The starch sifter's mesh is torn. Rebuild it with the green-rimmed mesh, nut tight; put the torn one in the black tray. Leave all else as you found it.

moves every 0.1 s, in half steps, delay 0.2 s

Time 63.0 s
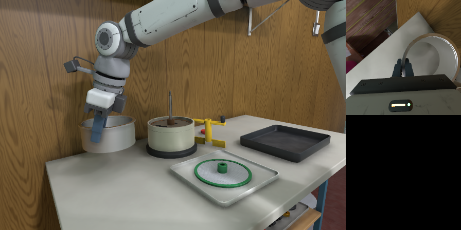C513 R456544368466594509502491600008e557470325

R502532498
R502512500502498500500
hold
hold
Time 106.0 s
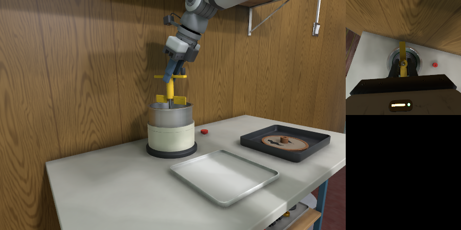C513 R500512413458586530558500582021e580465323

R502556498
R502544498
R502532498
R502524498
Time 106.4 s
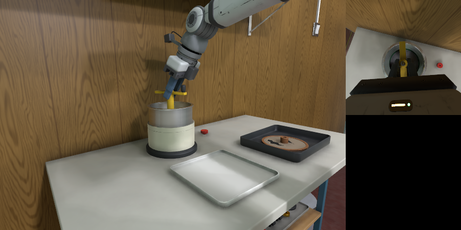C513 R500523413458586530558500582021e580465322

R502512498
R502506498
hold
hold
R500500500500500500500
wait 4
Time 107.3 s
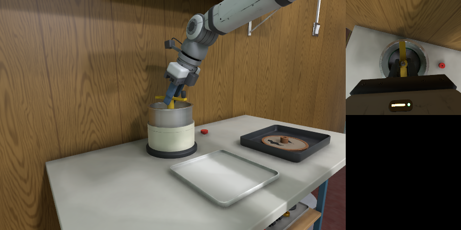C513 R500527413458586530558500582021e580465323

hold
hold
hold
R500500500500500500521
R500502498
R502506498
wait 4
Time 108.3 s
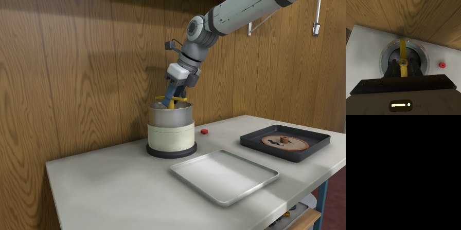C513 R500528413458586530558500582041e580465323

hold
R500474500
R500448500
R500424502500498498500
R502422504500494496500
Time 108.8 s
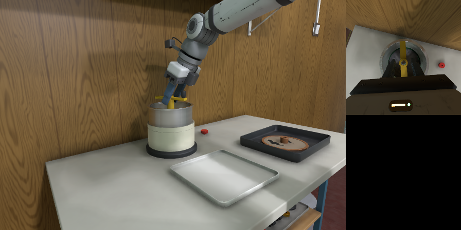C513 R500525413458586530558500582042e580465323

R508430512506482490500
R517446521511466482500
R525472529515450474500
R529498535517440471500
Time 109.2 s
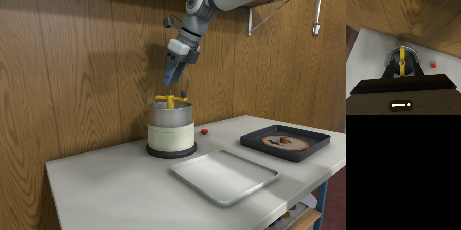C513 R501510414460587529551495586042e580465323

R531516535517436471500
R533526535515434470500
R533534535513432472500
R533540535513432472500
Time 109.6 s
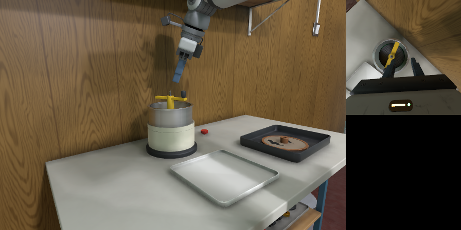C513 R507510421467591524510478597042e577467329

R531544533511432474500
R531546533509432474500
R533550535507430476500
R533552535507430478500
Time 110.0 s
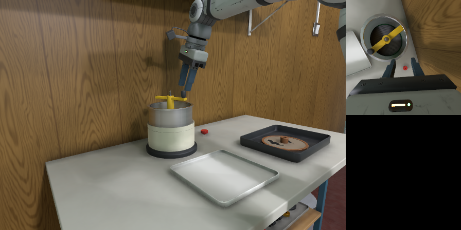C513 R513518428475595518461473588042e574469336

R533554535507430478500
R533556533505428480500
R533558533503428480500
R533558535501428482500
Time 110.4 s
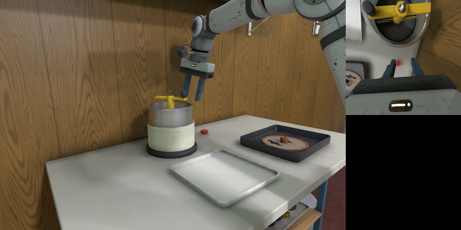C513 R520529435483598512421479557042e572472344

R531562533499428482500
R533566535499428484500
R531568533497428484500
R531566533496430486500
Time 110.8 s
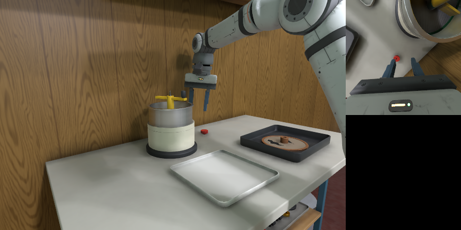C513 R526541442491599506401491512042e570476353

R525562527494442488500
R521552519496458492500
R510530508498476496500
hold
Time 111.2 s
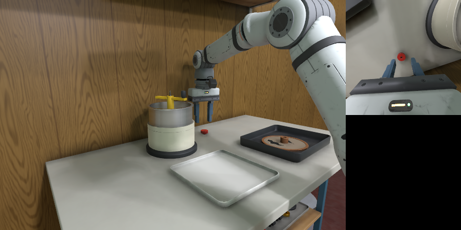C513 R532554448499600500405499468042e568481362

R500500500
hold
hold
R500518500
R500536500
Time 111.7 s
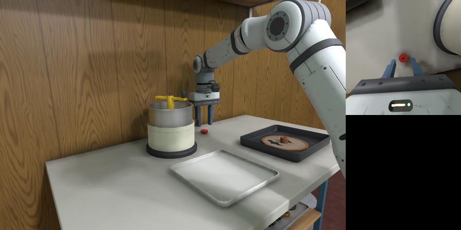C513 R533557449500600500408500462042e567483364

R500542500
R500530500
hold
hold
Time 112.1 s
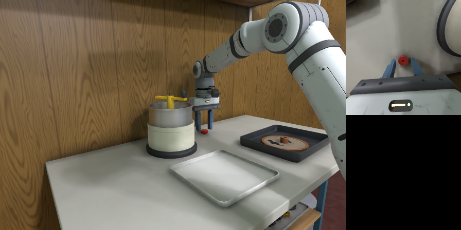C513 R533562449500600500407500462042e567483365

R500500500
hold
hold
R500500500500500500481
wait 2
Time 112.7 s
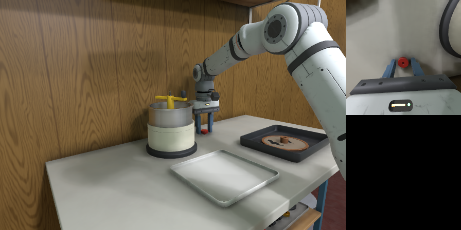C513 R533564449500600500407500462042e567484366

R500498500
hold
hold
hold
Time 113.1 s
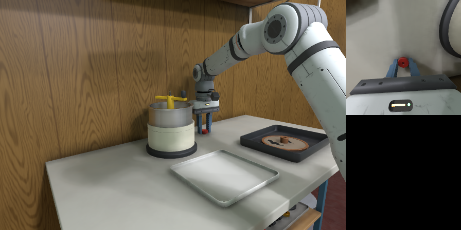C513 R533564449500600500407500462028e567484366

R500500500500500500490
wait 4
R500472500
R498444498
R494410494500494500500
R488396488500488500500
R479388479500478500500
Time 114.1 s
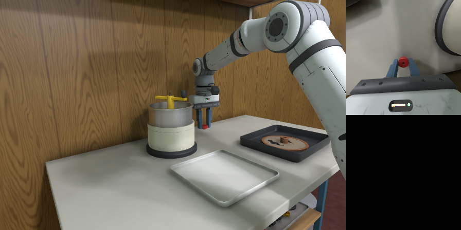C513 R532557448500600500408500462028e567483365

R471392469500468500500
R461398457498456500500
R454406446498448500500
R446416438498440500500
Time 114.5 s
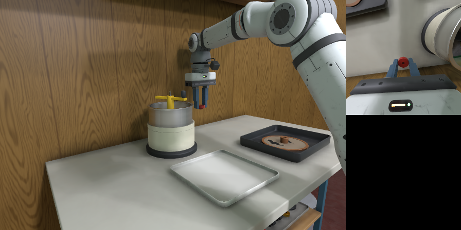C513 R528535444500600500416500446028e567480360

R440426432500436500500
R438438430500432500500
R436450428498430502500
R436464428498430502500
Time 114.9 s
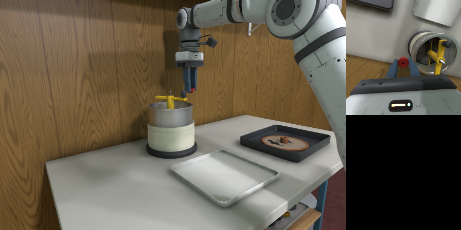C513 R517519431500600500445501416028e564478354

R438474430498432500500
R450488440500444500500
R463504457500458500500
R481508477498478502500
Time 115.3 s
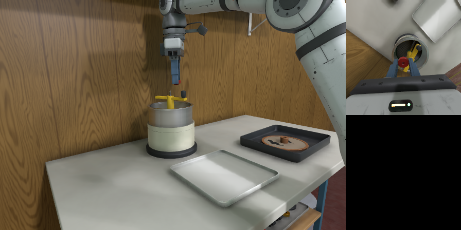C513 R504512417500600500490500400028e561476347

hold
hold
R502500500500500500500
R500500500
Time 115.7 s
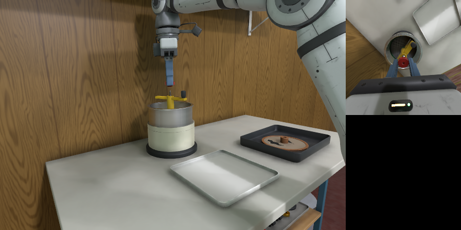C513 R501513413500600500504500400028e560475345

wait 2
R500502500
R500506498
R498510498
R500510498
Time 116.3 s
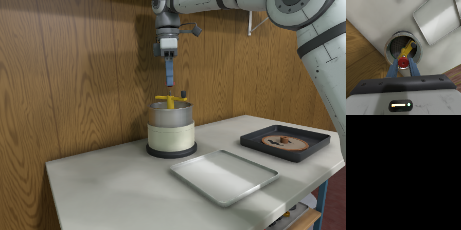C513 R501513413500600500504500400028e560475345

R500510498
R500510500
R500510500
R500512500
